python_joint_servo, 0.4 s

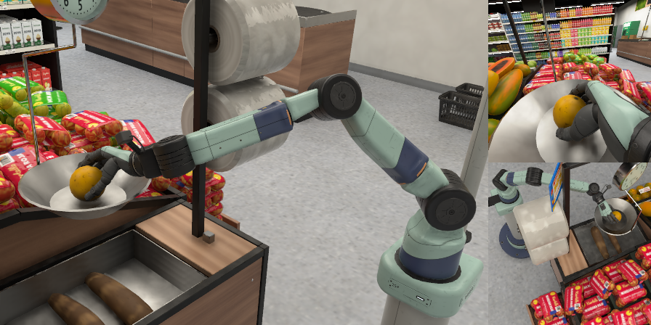R joints 52 52 30 59 -96 46 137, 627 -588 412, 60 -42 -68, -36 -90 25, 71, tips 15 5 125, 20 89 126, 4 92 126, -12 87 122, -27 87 110. Camera 1157 315 957, -69 -58 -43, -66 75 6
arm.servo_j([0.912, 0.909, 0.529, 1.021, -1.681, 0.795, 2.393])
arm.gripper.move(0.071)
arm.move_thumb(0.015, 0.005, 0.125)
arm.move_index(0.020, 0.089, 0.126)
arm.move_middle(0.004, 0.092, 0.126)
arm.move_ring(-0.012, 0.087, 0.122)
arm.move_little(-0.027, 0.087, 0.110)

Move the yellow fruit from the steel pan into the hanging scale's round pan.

arm.gripper.move(0.076)
arm.move_thumb(0.015, 0.001, 0.125)
arm.move_index(0.021, 0.094, 0.126)
arm.move_middle(0.004, 0.096, 0.126)
arm.move_ring(-0.012, 0.091, 0.122)
arm.move_little(-0.027, 0.091, 0.109)
